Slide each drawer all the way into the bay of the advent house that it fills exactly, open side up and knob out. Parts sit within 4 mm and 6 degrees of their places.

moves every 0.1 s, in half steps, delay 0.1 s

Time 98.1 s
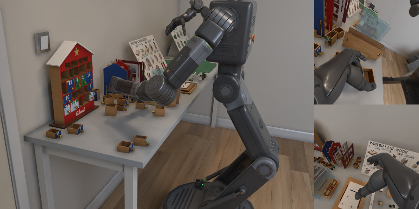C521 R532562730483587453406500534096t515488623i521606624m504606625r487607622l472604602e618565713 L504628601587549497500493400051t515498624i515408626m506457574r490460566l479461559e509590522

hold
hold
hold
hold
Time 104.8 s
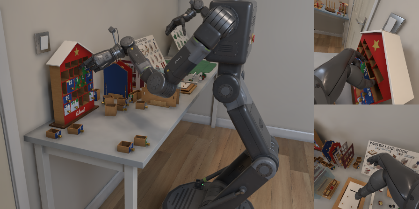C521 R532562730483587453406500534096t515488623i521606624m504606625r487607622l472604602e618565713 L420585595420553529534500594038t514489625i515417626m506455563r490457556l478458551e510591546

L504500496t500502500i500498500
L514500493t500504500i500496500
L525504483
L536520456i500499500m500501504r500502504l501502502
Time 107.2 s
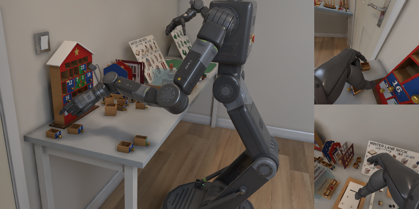C521 R532562730483587453406500534096t515488623i521606624m504606625r487607622l472604602e618565713 L408624539430566528537500593043t515493625i515414626m506457574r490460566l478461559e517591508

L470562453498502492500
L489540483
hold
hold
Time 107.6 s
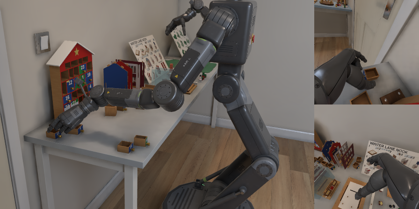C521 R532562730483587453406500534096t515488623i521606624m504606625r487607622l472604602e618565713 L403635530433569528538499592043t515493625i515414626m506457574r490460566l478461559e516590509

L500498500
hold
L500502500t500497500i500504500
L500504500
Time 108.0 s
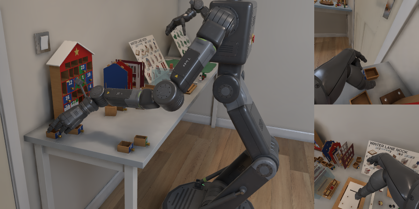C521 R532562730483587453406500534096t515488623i521606624m504606625r487607622l472604602e618565713 L403635530433569528538500593042t515492625i515415626m506457574r490460566l478461559e515590509

L500504500t500497500
L500504498t500497500i500504500
L500504498t500497500i500504500
L500504498t500497500i500504500
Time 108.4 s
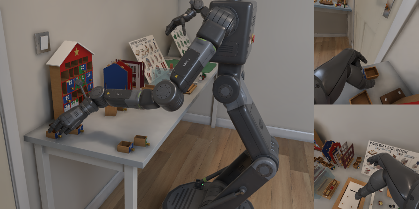C521 R532562730483587453406500534096t515488623i521606624m504606625r487607622l472604602e618565713 L403636531433569528538500592035t515488625i515420626m506457574r490460566l478461559e515591510

L500506500t500497500i500505500
L500512500t500496500i500505500
L500516498498500500500t500496500i500506500
L500518498t500496500i500506500
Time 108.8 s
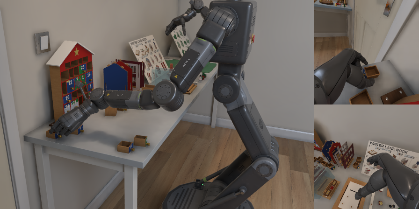C521 R532562730483587453406500534096t515488623i521606624m504606625r487607622l472604602e618565713 L403638531433570527538500593028t515484625i515426626m506457574r490460566l478461559e515591511

L500518500t500496500i500506500
L500514500t500495500i500506500
L500508498t500495500i500506500
Lt500499500
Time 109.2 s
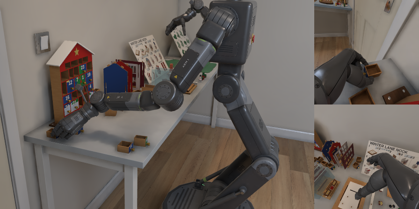C521 R532562730483587453406500534096t515488623i521606624m504606625r487607622l472604602e618565713 L403641531433570527538501592021t515480625i515432626m507457574r490460566l478461559e515591512

Lt501493499i501508498m500500499
Lt501485496i502515495m500500497r500500497l501500497
Lt501478495i503520493
Lt501479495m500500497r500500497
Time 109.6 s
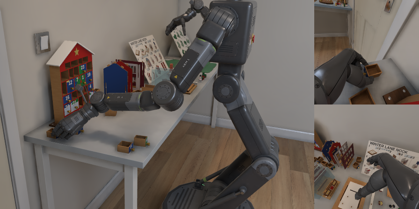C521 R532562730483587453406500534096t515488623i521606624m504606625r487607622l472604602e618565713 L403641531433570527538501592019t515479624i515434625m507457572r490460563l479461557e515592512

L502484500t501478495i503520494m500500497r500500497l501500498
L506456502502500502500m500500497l500500498
L515424511502500504500m500500497r500500497l500500498e510492464
L531400526504502506500m500500497r500500497l500500498e516490457
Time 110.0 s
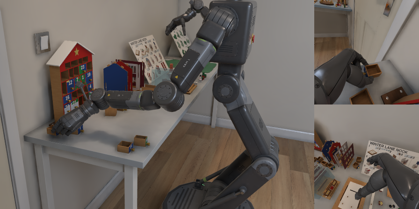C521 R532562730483587453406500534096t515488623i521606624m504606625r487607622l472604602e618565713 L404633532433569527538500593019t515479624i516434626m507457568r490460560l479460555e517591509

L544390538504504506500
L554388547504506506500m500500497r500499498l500499498
L557392553504506506500
L557392555504504508500e507498488
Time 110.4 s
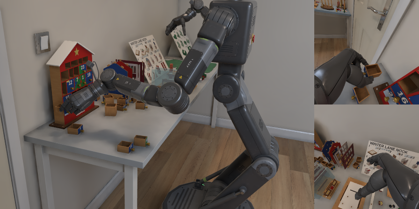C521 R532562730483587453406500534096t515488623i521606624m504606625r487607622l472604602e618565713 L414611541431565531541500591019t515479624i516434626m507457564r490459558l479460552e521590503

L555394559504504508500t502479495m500499499r499499499l500499499e496498500
L553394563504504508500e487498511
L543398566504506508500e477500529
L527400571506506510500m500499499r500499499l500499499e464498544
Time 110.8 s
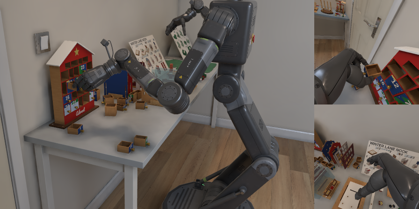C521 R532562730483587453406500534096t515488623i521606624m504606625r487607622l472604602e618565713 L424592552428561534543500590019t515479624i516434626m507456563r490459557l478459552e520590503

L499422564504504508500e458494550
L470454547504504506500
L463484526
L478496509
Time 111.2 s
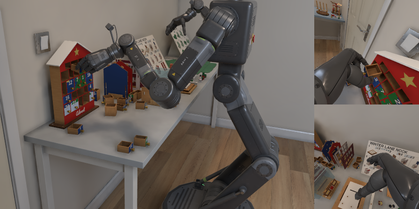C521 R532562730483587453406500534096t515488623i521606624m504606625r487607622l472604602e618565713 L422579564426556537546501589020t515479624i516434626m507455563r490458556l478458551e512589512

L494498500
hold
hold
hold
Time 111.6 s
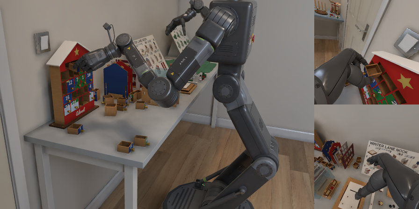C521 R532562730483587453406500534096t515488623i521606624m504606625r487607622l472604602e618565713 L421579564426556538546500589020t515479624i516434626m507455563r490458556l478458551e511589514

hold
L494498496
L488498491502502498500t503479495r500499500
L486498493
L486500497
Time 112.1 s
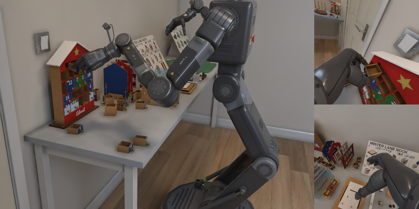C521 R532562730483587453406500534096t515488623i521606624m504606625r487607622l472604602e618565713 L419578564427556539546499589020t515479624i516434626m507455563r490457556l478458551e510588513

L488502499
L486502499500498498500
L478494509493486484500
L471484521487476469500
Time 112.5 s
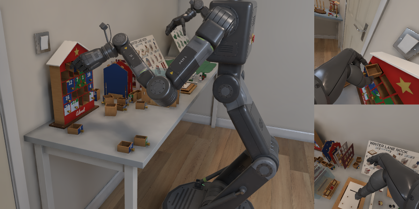C521 R532562730483587453406500534096t515488623i521606624m504606625r487607622l472604602e618565713 L417579564428558538545499589020t515479624i516434626m507455563r490457556l478458551e507587518

L477484519489480473500
L490494508495490488500
L500500498
hold
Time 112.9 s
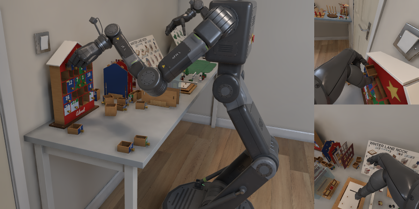C521 R532563731483586453406500534096t515488623i521606624m504606625r487607622l472604602e618565713 L413577567433570526535499594020t515479624i516434626m507455563r490457556l478458551e500583527

hold
hold
hold
hold
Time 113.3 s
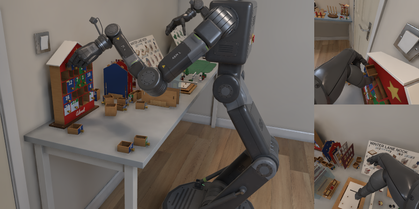C521 R532562730483587453406500534096t515488623i521606624m504606625r487607622l472604602e618565713 L413577567433569526535499594020t515479624i516434626m507455563r490457556l478458551e500583527

hold
L490498502500500498500t502483496i502515495
L480498505t500494499i500505499
L482498505t500501500i500499500
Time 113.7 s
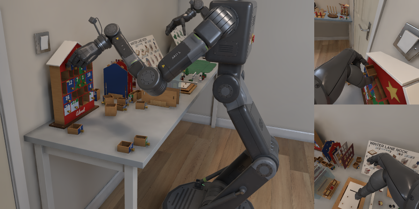C521 R532562730483587453406500534096t515488623i521606624m504606625r487607622l472604602e618565713 L411577568433570526535499594020t515479624i516433626m507455563r490457556l478458551e499582528

L492498502500500502500t500502500i500499500e494494498
Lt500502500i500499500
L502500496t500502500i500498500
L512500493t500505500i501493500m500501502r500501501l500501501
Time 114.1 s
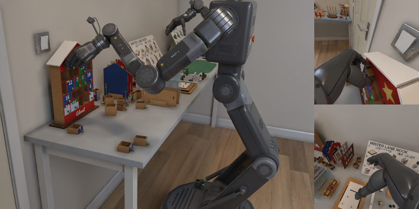C521 R532562730483587453406500534096t515488623i521606624m504606625r487607622l472604602e618565713 L411577568433569526535499594024t515482624i515431626m507455563r490457556l478458551e499581528

L527502483t500509500i500486500m500501506r500500503l501502504
L538510458t500513500i500484500m500502507r500501504l500501503
L541516436i499488500m500501507r500502507l501502505
L521514437t500504500m500500505l500500503
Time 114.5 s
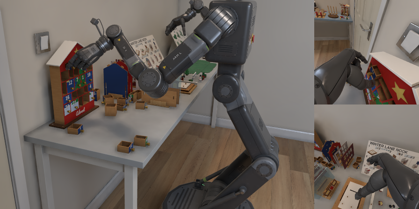C521 R532562730483586453406500534096t515488623i521606624m504606625r487607622l472604602e618565713 L417579561433569526535499594044t515494625i515415626m507457570r490459561l478460555e504585521

L494508458m500499504r500501505l500500503
L471502487r500500502l500500502
L462500504r500500502e481486511
L467500512r500500501e481486513
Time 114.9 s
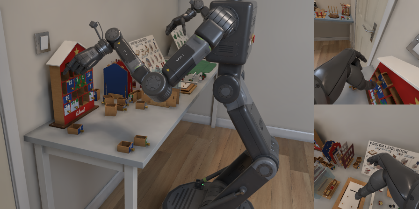C521 R532562730483587453406500534096t515488623i521606624m504606625r487607622l472604602e618565713 L413580557433569526535499594045t515495625i515413626m507456574r490460566l478460558e504584519

L478500507l501500501
L488500503
L498498496
L531506483500498500500l500501501
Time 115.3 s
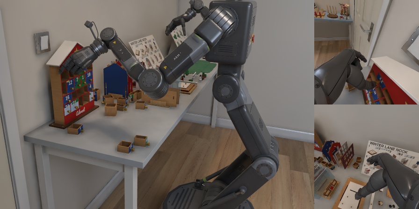C521 R532562730483587453406500534096t515488623i521606624m504606625r487607622l472604602e618565713 L410580558433569526535499594045t515495625i515413626m507456574r490460566l479460559e502583520

L559524471500496500500
L564566461500492500500
L550608456500486500500e568540461
L530638457500484500500e565538471
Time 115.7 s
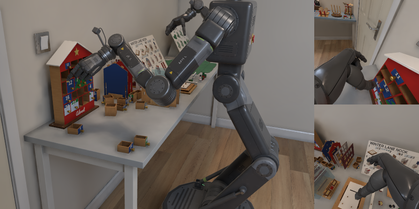C521 R532562730483586453406500534096t515488623i521606624m504606625r487607622l472604602e618565713 L420589552432570523531499595045t515495625i515413626m507456574r490460566l479461560e509587515

L514646465500486500500e555532487
L503648474500488500500e544530504
L501644478498488500500e533526516
L501618486e521520521
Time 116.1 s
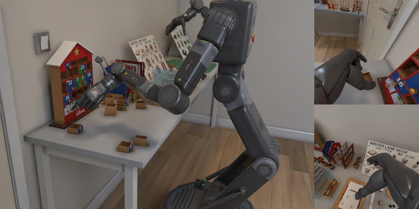C521 R532562730483587453406500534096t515488623i521606624m504606625r487607622l472604602e618565713 L423622545430569515521500598045t515495625i515413626m507456574r490460566l479461560e522596513

L500588492500494500500e513514521
L498546496
hold
L500500500
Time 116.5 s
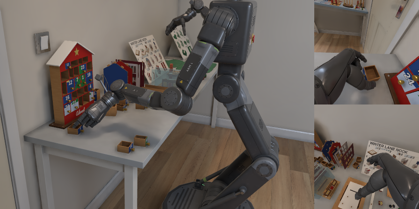C521 R532562730483587453406500534096t515488623i521606624m504606625r487607622l472604602e618565713 L423635544429569513518500598045t515495625i515413626m507456574r490460566l479461560e524598515

L500498500
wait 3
L498498498
hold
L498500496
hold
